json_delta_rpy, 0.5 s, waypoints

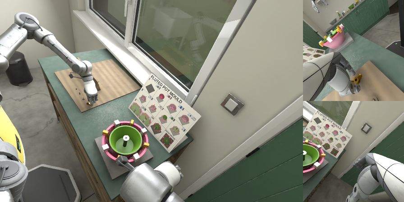R 450 -462 333, 0 0 -100, 100 0 0, 104, tips 9 -10 133, 25 112 135, 6 113 135, -11 113 131. L 511 215 31, 0 -1 -100, 5 100 -1, 16, tips 15 -28 135, 17 -74 136, 7 -47 80, -11 -43 71. Base. Camera 237 -513 867, 55 46 -70, 77 -60 22

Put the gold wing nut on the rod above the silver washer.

{"right": {"position": {"x": 0.0, "y": -0.3, "z": -0.2}, "rotation": {"roll": 0.0, "pitch": -0.1, "yaw": 0.0}, "middle": {"middle_x": 0.1, "middle_y": 0.0, "middle_z": 0.0}}, "left": {"position": {"x": 0.0, "y": 0.0, "z": -8.0}, "rotation": {"roll": 0.0, "pitch": -0.1, "yaw": 0.1}, "grip": 0.08, "thumb": {"thumb_x": 1.0, "thumb_y": -5.9, "thumb_z": 0.0}, "index": {"index_x": 0.1, "index_y": 7.3, "index_z": 0.0}, "middle": {"middle_x": 0.1, "middle_y": -0.2, "middle_z": -0.6}, "ring": {"ring_x": 0.0, "ring_y": 0.1, "ring_z": -0.4}}, "base": {"forward": 0.3, "left": -0.1, "turn_left": 0.0}}
